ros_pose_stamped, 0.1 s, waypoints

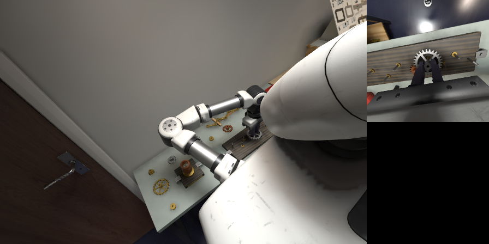R 492 -258 66, -1 0 -100, 2 100 0, 17. Base. Camera 148 202 746, 68 -26 -68, -56 -79 -26
pose: {position: {x: 0.4918, y: -0.2584, z: 0.0660}, orientation: {x: -0.010, y: -1.000, z: 0.001, w: 0.003}}
gripper: {position: 0.0170}
base: {forward: 0.0000, left: 0.0000, turn_left: 0.000}

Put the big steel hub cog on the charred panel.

pose: {position: {x: 0.4920, y: -0.2584, z: 0.0584}, orientation: {x: -0.002, y: -1.000, z: 0.001, w: 0.003}}
gripper: {position: 0.0002}
base: {forward: 0.0000, left: -0.0003, turn_left: 0.001}
